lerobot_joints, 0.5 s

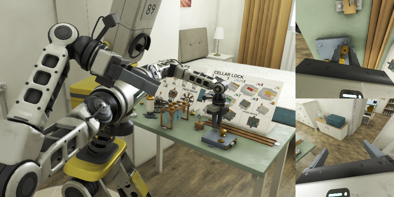R joints 45 87 42 140 -70 101 34, 252 -294 492, 90 13 -42, 24 -95 22, 110. L joints 23 85 -36 101 -97 78 154, 357 469 63, 0 0 -100, 65 76 0, 24. Torso joints 358. Base. Camera 409 -784 652, -31 89 -34, 95 33 0
{"right_j1.pos": 45.4, "right_j2.pos": 86.7, "right_j3.pos": 41.8, "right_j4.pos": 139.6, "right_j5.pos": -69.9, "right_j6.pos": 100.6, "right_j7.pos": 33.7, "right_grip.pos": 100, "left_j1.pos": 22.6, "left_j2.pos": 85.2, "left_j3.pos": -35.8, "left_j4.pos": 101.0, "left_j5.pos": -97.1, "left_j6.pos": 77.9, "left_j7.pos": 153.5, "left_grip.pos": 21, "t1.pos": 357.6, "forward.pos": 0.0, "left.pos": 0.0, "turn_left.pos": 0.0}

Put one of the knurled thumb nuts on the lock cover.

{"right_j1.pos": 45.4, "right_j2.pos": 86.6, "right_j3.pos": 41.9, "right_j4.pos": 139.6, "right_j5.pos": -69.9, "right_j6.pos": 100.7, "right_j7.pos": 33.7, "right_grip.pos": 100, "left_j1.pos": 22.4, "left_j2.pos": 85.2, "left_j3.pos": -36.1, "left_j4.pos": 101.0, "left_j5.pos": -97.1, "left_j6.pos": 77.4, "left_j7.pos": 153.6, "left_grip.pos": 13, "t1.pos": 357.6, "forward.pos": 0.0, "left.pos": 0.0, "turn_left.pos": 0.0}
